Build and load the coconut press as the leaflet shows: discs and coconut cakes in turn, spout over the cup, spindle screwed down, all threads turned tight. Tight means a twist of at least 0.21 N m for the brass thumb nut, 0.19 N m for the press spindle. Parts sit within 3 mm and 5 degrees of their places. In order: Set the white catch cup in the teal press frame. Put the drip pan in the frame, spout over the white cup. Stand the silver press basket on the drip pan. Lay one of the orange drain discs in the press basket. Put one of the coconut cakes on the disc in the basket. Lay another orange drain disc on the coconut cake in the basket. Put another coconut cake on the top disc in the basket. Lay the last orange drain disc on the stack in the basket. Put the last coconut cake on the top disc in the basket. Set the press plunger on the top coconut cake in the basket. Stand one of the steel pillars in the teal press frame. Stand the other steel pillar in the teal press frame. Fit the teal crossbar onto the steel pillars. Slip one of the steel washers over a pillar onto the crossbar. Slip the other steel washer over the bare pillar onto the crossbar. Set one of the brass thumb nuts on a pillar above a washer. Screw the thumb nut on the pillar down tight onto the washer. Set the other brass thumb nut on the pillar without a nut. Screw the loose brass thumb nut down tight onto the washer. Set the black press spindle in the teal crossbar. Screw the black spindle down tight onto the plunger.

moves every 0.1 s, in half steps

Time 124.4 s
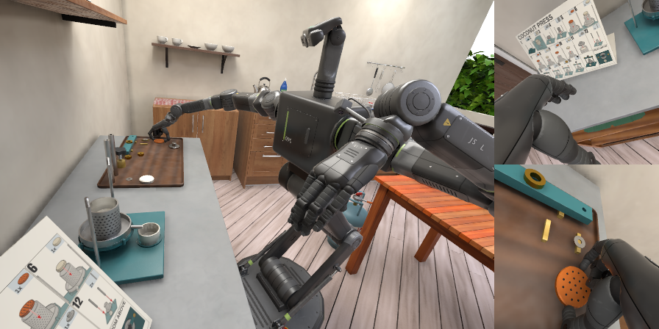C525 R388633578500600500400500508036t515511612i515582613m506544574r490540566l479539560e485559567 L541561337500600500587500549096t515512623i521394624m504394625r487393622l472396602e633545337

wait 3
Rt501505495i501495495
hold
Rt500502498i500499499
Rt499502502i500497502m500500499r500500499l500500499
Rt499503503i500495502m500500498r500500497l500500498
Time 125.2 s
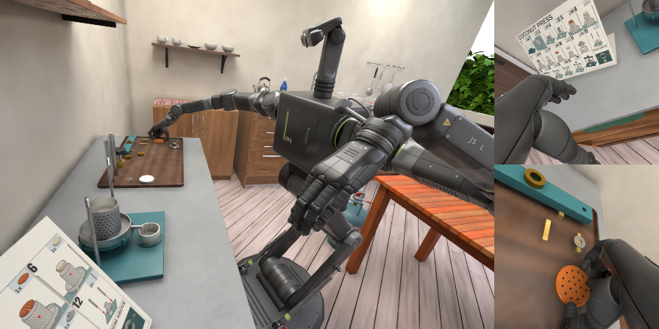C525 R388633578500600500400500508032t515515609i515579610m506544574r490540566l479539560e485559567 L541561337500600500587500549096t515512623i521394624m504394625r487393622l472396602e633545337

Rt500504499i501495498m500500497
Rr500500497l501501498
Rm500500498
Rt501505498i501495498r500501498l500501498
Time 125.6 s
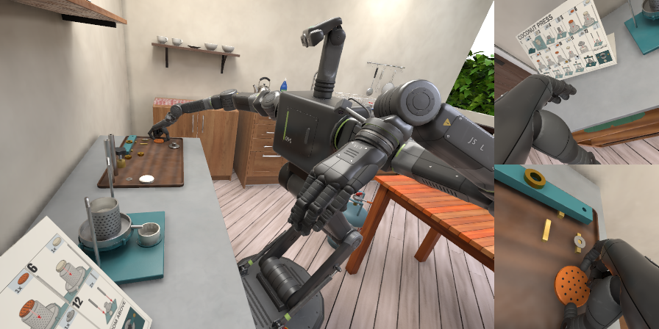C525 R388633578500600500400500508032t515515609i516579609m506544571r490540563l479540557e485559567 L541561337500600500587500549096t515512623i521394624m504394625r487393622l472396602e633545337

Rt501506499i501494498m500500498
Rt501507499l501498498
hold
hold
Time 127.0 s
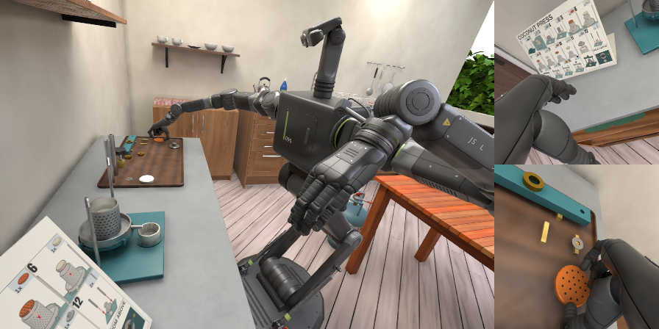C525 R388631578499600500400499508032t516515609i516579609m506544569r490541561l479538555e485558568 L541561338500600500587500549096t515512623i521394624m504394625r487393622l472396602e633545337

R504468476
R505466460
R509466442
R513460424
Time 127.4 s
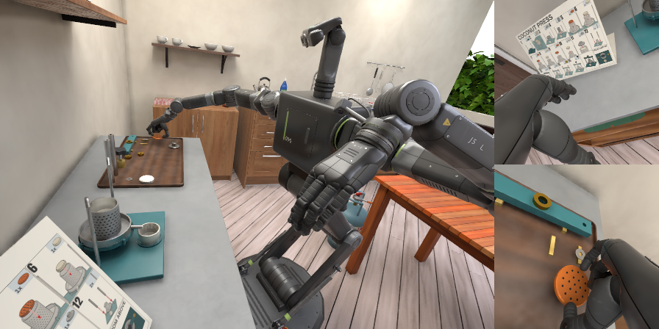C525 R389624570499600500400499508032t516515609i516579609m506544569r490541561l479538555e488553571 L541561338500600500587500549096t515512623i521394624m504394625r487393622l472396602e633545337

R514456412
R514452402
R514452398
R516452392
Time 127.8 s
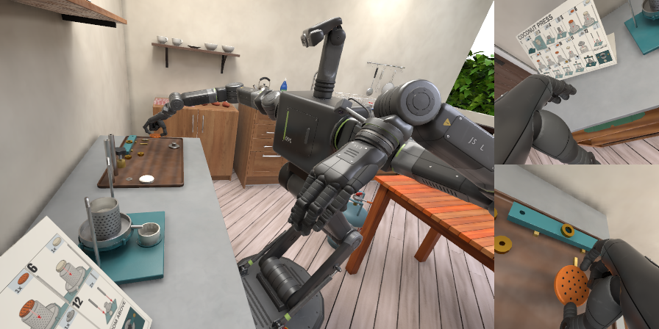C525 R392615550499600500400499508032t516515609i516579609m506544569r490541561l479538555e490550572 L541561337500600500587500549096t515512623i521394624m504394625r487393622l472396602e633545337

R516454394
R516454392
R516454394500498500500
R518454392500494500500
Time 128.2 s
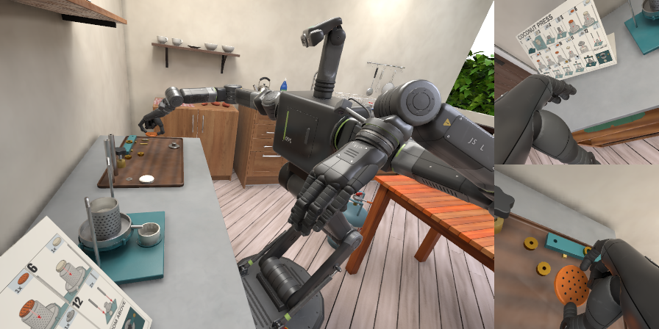C525 R396605528499600500400499507032t516515609i516579609m506544569r490541561l479538555e487552570 L541561337500600500587500549096t515512623i521394624m504394625r487393622l472396602e633545337

R516456394500490498500
R516456392498486498500
R516458394500484500500e461514463
R518458392500484500500
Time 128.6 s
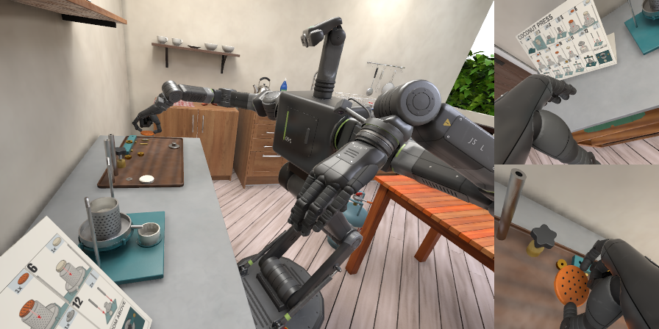C525 R399596506499600500400499499032t516515609i516579609m506544569r490541561l479538555e479556563 L541561337500600500587500549096t515512623i521394624m504394625r487393622l472396602e633545337

R518458392500484500500
R518460390500484498500
R516460392500484498500
R516462392500482500500
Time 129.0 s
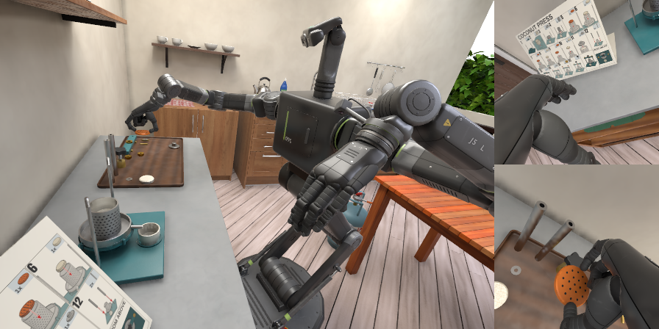C525 R403587483500600500401500487032t516515609i516579609m506544569r490541561l479538555e469560550 L541561337500600500587500549096t515512623i521394624m504394625r487393622l472396602e633545337

R516462394500482500500
R518464392500484500500
R518464392498484500500e463492421
R518466390498482500500e467488419
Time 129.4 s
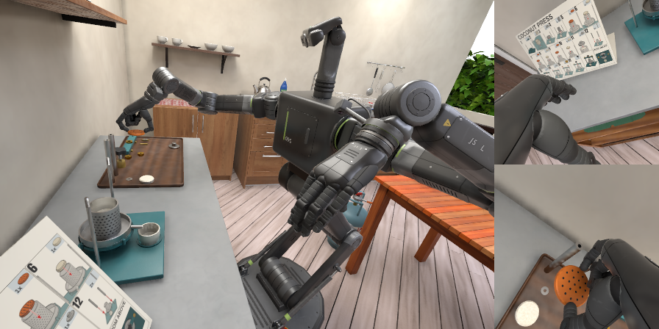C525 R406581463499600500403499476032t516515609i516579609m506544569r490541561l479538555e461560534 L541561337500600500587500549096t515512623i521394624m504394625r487393622l472396602e633545337

R518466392500484500500e470486413
R518470392500484500500e476488410
R518470390498484500500e480484406
R518474390500486500500e486482406
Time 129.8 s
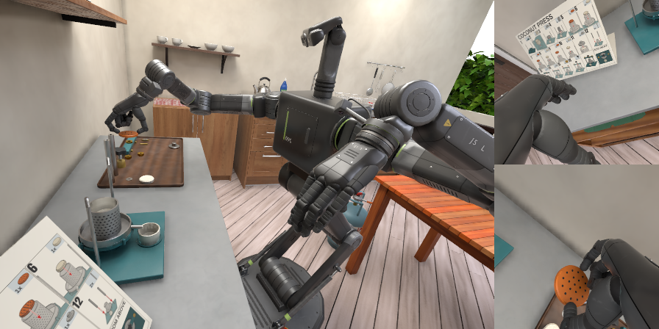C525 R411574436500600500407500463032t516515609i516579609m506544569r490541561l479538555e455557515 L541561337500600500587500549096t515512623i521394624m504394625r487393622l472396602e633545337

R518476390500488502500
R520480390498490502500
R520486390
R518490390
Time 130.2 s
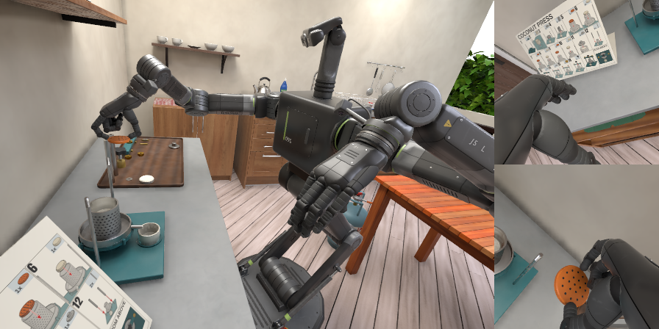C525 R415570413500600500410500457032t516515609i516579609m506544569r490541561l479538555e455553494 L541561337500600500587500549096t515512623i521394624m504394625r487393622l472396602e633545337

R518498390
R520512390
R518526394
R516546408e535500417
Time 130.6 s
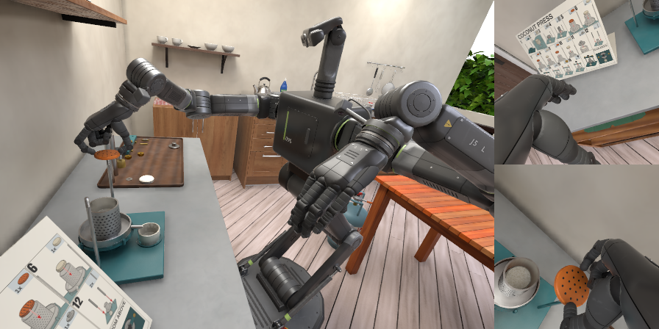C525 R418571392500600500410500457032t516515609i516579609m506544569r490541561l479538555e461550472 L541561337500600500587500549096t515512623i521394624m504394625r487393622l472396602e633545337

R513564424e533510431
R509572448
R505574470
R502566488
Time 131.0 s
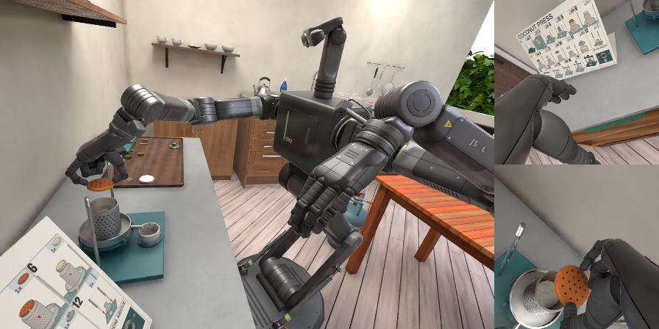C525 R421587376500600500410500457032t516515609i516579609m506544569r490541561l479538555e467554462 L541561337500600500587500549096t515512623i521394624m504394625r487393622l472396602e632545336

R500552496
R500534502
R502522504
R500508504
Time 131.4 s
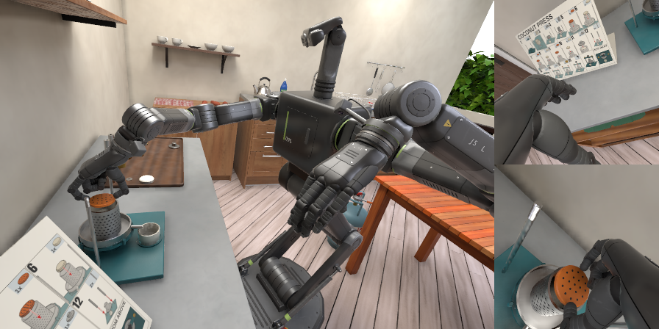C525 R421595375499600499410499457032t516515609i516579609m506544569r490541561l479538555e467559461 L540561337500600500587500549096t515512623i521394624m504394625r487393622l472396602e633545337

hold
hold
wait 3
R502498506
R502498508
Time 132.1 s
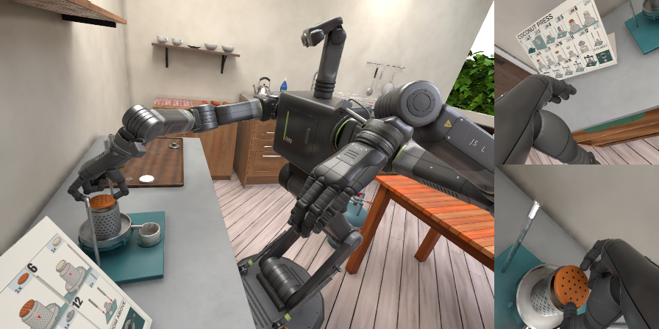C525 R421596375499600499410499457032t516515609i516579609m506544569r490541561l479538555e467559462 L541561337500600500587500549096t515512623i521394624m504394625r487393622l472396602e633545337

hold
hold
hold
Rt501506500i501495501
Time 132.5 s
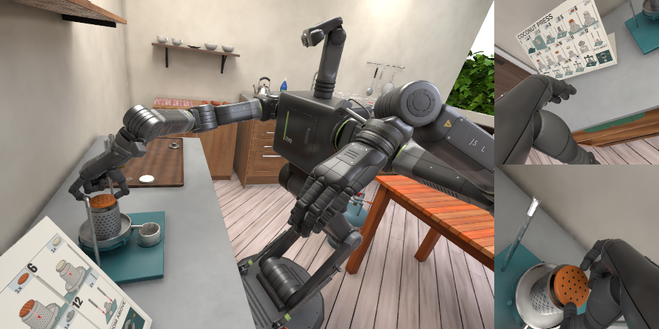C525 R421596376499600499410499457032t516515609i516579609m506544569r490541561l479538555e467560462 L541561337500600500587500549096t515512623i521394624m504394625r487393622l472396602e633545337

Rt502501507i499502509m500500501
Rt499491514i499517515m500500503r500500502l500500501
Rt497477513i498525511m500500505r500499503
Rt498475506i501520504r500499503l500501504
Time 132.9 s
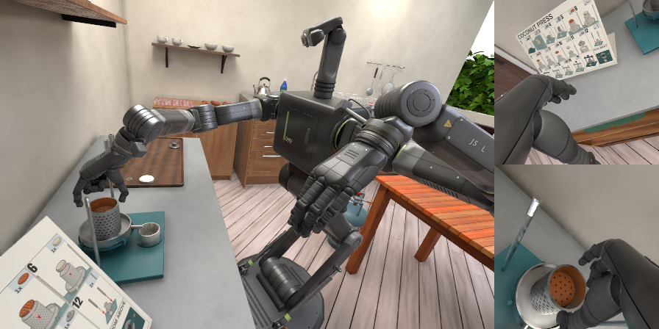C525 R421596376499600499410499457057t515500624i514601624m506543573r490540563l479538556e467560462 L541561337500600500587500549096t515512623i521394624m504394625r487393622l472396602e633545337

Rt501483500r500499503
Rt501492499i501502500m500500501r500500502
Ri500501500
Rl500500501
hold
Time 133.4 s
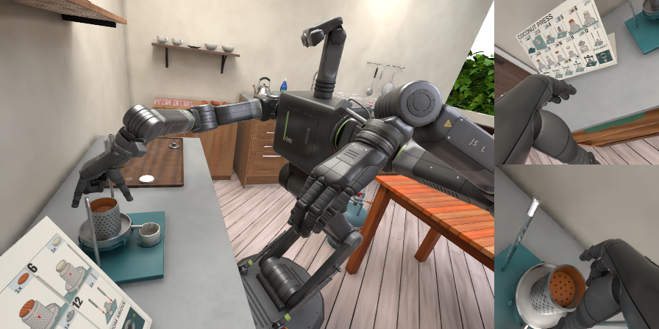C525 R421596376499600499410499457072t515488623i515606624m506543574r490540566l479539559e467560462 L541561337500600500587500549096t515512623i521394624m504394625r487393622l472396602e633545337

hold
R500482502t500505501i500489501
R500462504t500511501i500484501
R496440510t500512501i500486501
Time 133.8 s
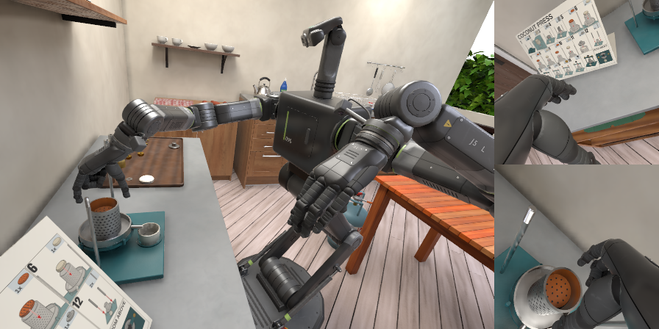C525 R421591376499600499410499457057t516496624i515592625m506544574r490540566l479539560e467558462 L540561337500600500587500549096t515512623i521394624m504394625r487393622l472396602e633545337

R488428520t500512500i500494500
R475434544t499505501i500493501e480466526
R463448569t500513501i501486500m500500497r500500498l500501498e469474551
R460472587t500502500i500498500m499500500r499500500l500501500e465494569
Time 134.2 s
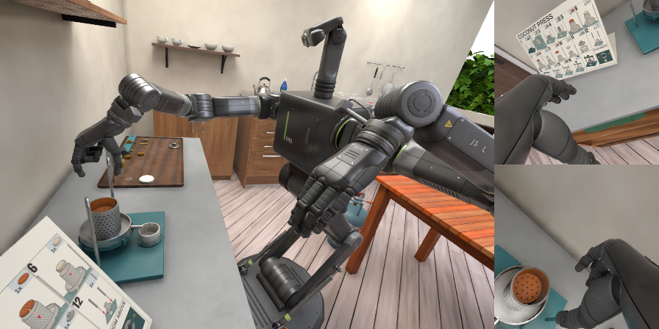C525 R415579386499600499410499457039t515508625i516580626m506544573r490540565l478539558e463552468 L541561337500600500587500549096t515512623i521394624m504394625r487393622l472396602e633545337

R462494593i500506500m500500501r500500501l500500501
R466510597r500500501
R472518599502498498500
R476526600
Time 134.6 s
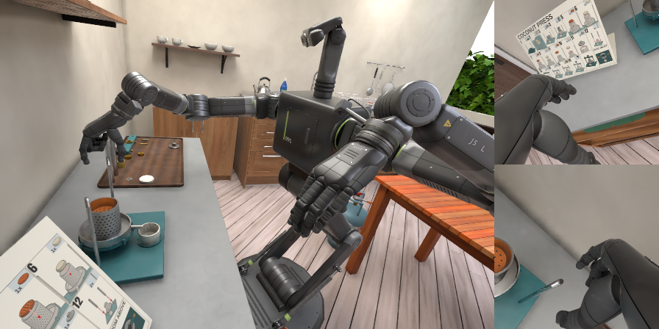C525 R408582406500600500410500457046t515506625i515589626m506544574r490540566l478539560e457556486 L540561337500600500587500549096t515512623i521394624m504394625r487393622l472396602e633545337

R480530602
R488536602
R492540602
R498542600e508524598
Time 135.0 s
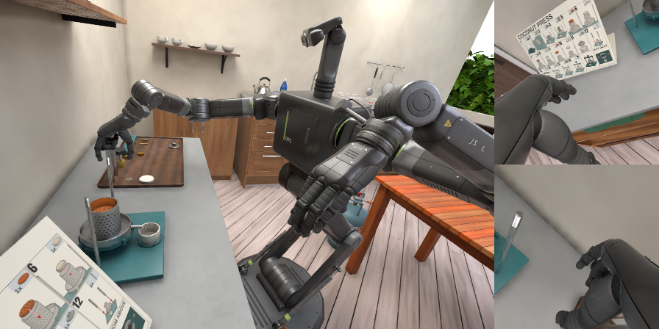C525 R405590427500600500410500456046t515505625i515589626m506544574r490540566l478539560e456563506 L541561337500600500587500549096t515512623i521394624m504394625r487393622l472396602e633545337

R502546600e514520598
R508548596e520520594
R512550594e526518592
R516554592
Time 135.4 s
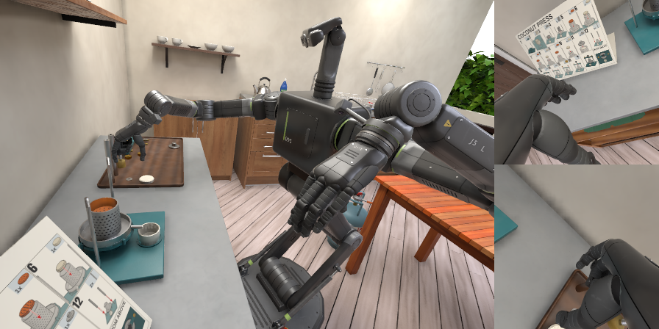C525 R407601447500600500410500456046t515505625i515589626m506544574r490540566l478539560e460567527 L541561337500600500587500549096t515512623i521394624m504394625r487393622l472396602e633545337

R520558590
R523564582
R523566570
R519564548
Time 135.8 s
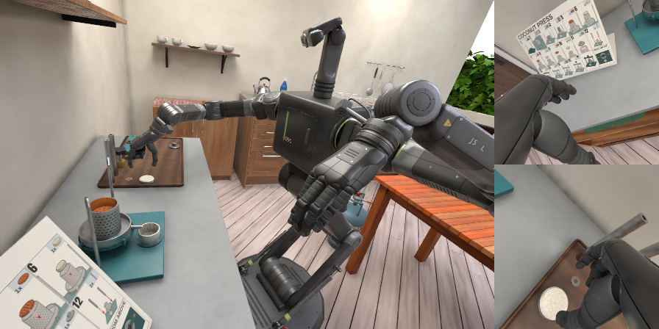C525 R411612462500600500410500456046t515505625i515589626m506544574r490540566l478539560e468570544 L541561337500600500587500549096t515512623i521394624m504394625r487393622l472396602e633545337

R510556526
R504538510
R500522504
R500508500
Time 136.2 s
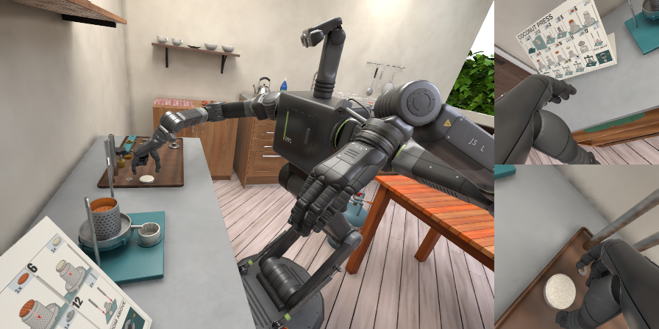C525 R412622466500600500410500456046t515505625i515589626m506544574r490540566l478539560e470572547 L541561337500600500587500549096t515512623i521394624m504394625r487393622l472396602e633545337

hold
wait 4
R498500498
hold
R500500498
